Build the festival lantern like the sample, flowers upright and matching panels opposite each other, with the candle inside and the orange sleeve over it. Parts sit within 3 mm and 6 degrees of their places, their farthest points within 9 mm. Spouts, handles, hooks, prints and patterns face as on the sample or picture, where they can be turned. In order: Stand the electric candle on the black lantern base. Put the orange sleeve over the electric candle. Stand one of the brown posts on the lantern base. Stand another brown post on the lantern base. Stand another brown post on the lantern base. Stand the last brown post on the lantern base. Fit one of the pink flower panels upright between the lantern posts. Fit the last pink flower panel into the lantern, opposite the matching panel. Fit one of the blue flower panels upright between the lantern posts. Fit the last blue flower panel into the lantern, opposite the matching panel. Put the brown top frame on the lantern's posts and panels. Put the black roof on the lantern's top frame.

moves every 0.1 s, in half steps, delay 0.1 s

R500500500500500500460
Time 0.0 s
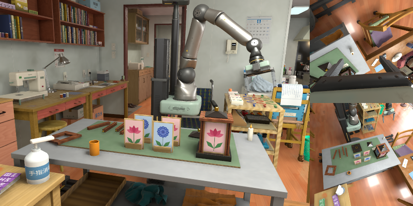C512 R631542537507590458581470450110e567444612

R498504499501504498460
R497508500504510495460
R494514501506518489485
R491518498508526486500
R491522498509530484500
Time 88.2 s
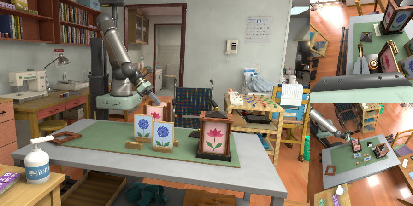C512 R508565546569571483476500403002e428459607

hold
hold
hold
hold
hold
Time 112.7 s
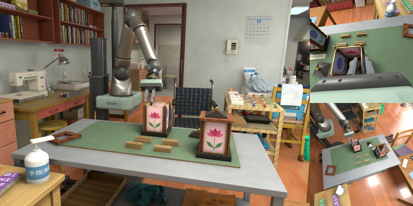C512 R492558539495575434403511520021e461448628

R432472464506494485500
R416480455504496488500
R412482457502496491500
R408486459502498494500
R407488460501502496500
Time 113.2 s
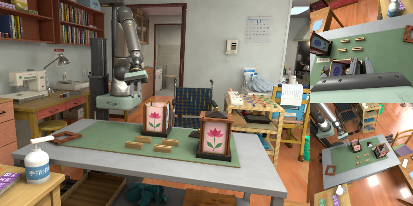C512 R470552528506577437404521517021e449446629

R405490466498502496500
R404492471497504498500
R399498474498506499500
R400504480497508500500
R407512488496510502500
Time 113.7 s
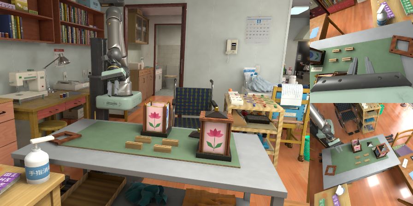C512 R446551520505576435405523521021e434447626

R424522495496512505500
R428528496495514506500e558508476
R431530498494514508500e561514468
R427534500494516508500
R426544502494518511500
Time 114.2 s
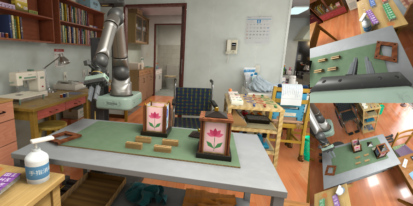C512 R425558519493573432407520531021e446451618

R419554504492520514500
R416562505491522516500
R417564508491524516500
R422566511494524515500
R425566514494522515500
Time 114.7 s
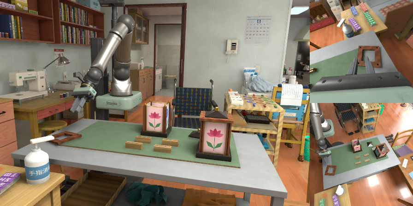C512 R403574520471566430413511548021e462467599

R439556512493518512500
R458542509496514509500
R476524505496508505500
hold
hold
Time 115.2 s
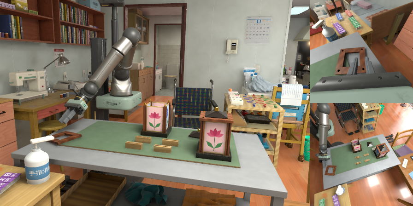C512 R391585522457559432419506558021e468481589

hold
hold
R493508492500500500525
R487518480
R482528471
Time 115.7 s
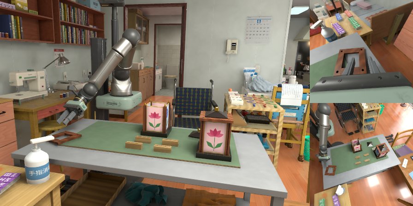C512 R389587520456559432419507558046e466483587

R481534468
R482536474
R489534484
R494530491
R498524493
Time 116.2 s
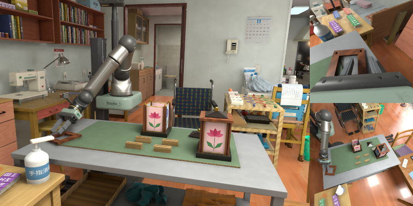C512 R385596514457559432419506558046e463492580

R497514498
hold
hold
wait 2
R500500500500500500460
R500500500500500500460
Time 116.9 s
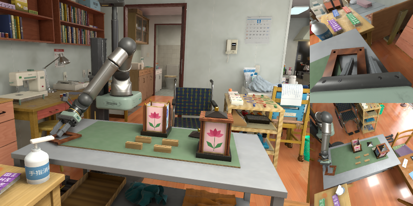C512 R385598514457559432419507558034e463494580

R500500500500500500466
hold
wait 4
R503492500500494500500
R504484498499488502500
R504474498499480502500e478476509
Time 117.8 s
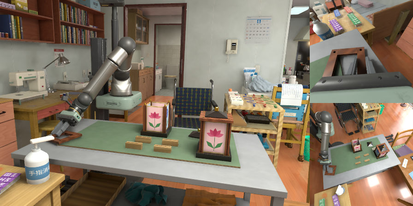C512 R385596514459559430416506554025e461492580

R510464497500472500500e468464513
R521452498500470500500e470450523
R538440499499468502500
R560430500499466502500
R570424500498466499500
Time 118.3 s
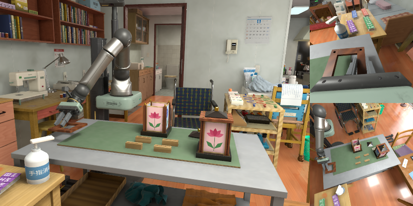C512 R394582514480558421404505528025e455478588

R577424500500466500500
R580428503499464502500
R583432502499464502500
R580436503500464500500
R582442504500464500500e497460550
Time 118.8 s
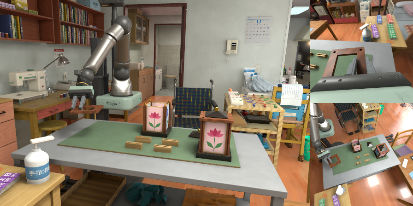C512 R416562514507557418400504494025e453460605

R584450505498464499500
R586458502498464499500
R585464504499464502500
R585476506499464502500
R587486508500464500500
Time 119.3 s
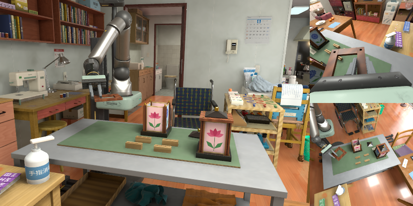C512 R440551516534557425408503461025e454454614

R588494506500464500500
R590496507499464502500
R594500508499464502500
R596502509500464500500
R598500509500464500500
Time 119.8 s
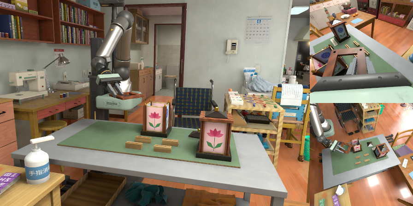C512 R466551518557557441427502432025e457455613

R598500509499466502500
R603500510497466500500
R603500512498464499500
R603500512500464500500
R597502510500466500500
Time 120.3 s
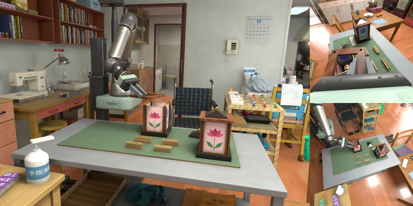C512 R494551521573557463454501411025e464458610

R566512509500472500500
R531520506499476502500
R509520504500482500500
R503518502500486500500
R500510500
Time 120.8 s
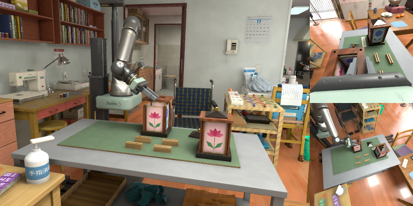C512 R504555523579558479474500403025e467464604

R500504500500498500500
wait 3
R499502502
R497506500
R497508500
R500508500
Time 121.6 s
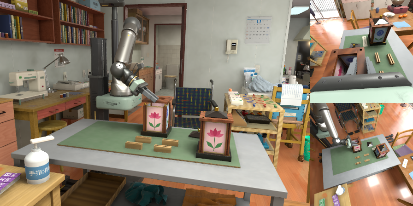C512 R503557523579558479475500403025e467465603

R500508500
R500508500
hold
R500502500
hold
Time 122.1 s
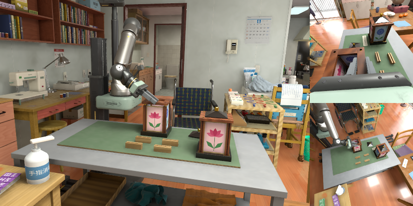C512 R503558523579557480475500403025e467465602

hold
hold
R500510500
R499518502
R500518500
R500512500
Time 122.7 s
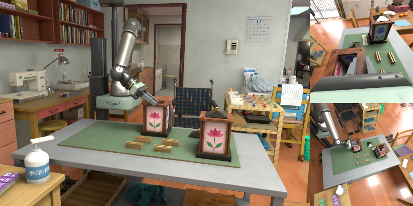C512 R503560523579557480475500403025e467466601

R500508500
R500502500
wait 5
R500502500500500500519
hold
hold
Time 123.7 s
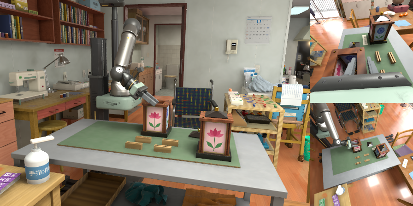C512 R503560523579557480475500403044e467466601

hold
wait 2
R498490499500506500500
R496482499500514500497
R494472498500520500500
R496466499498526499500
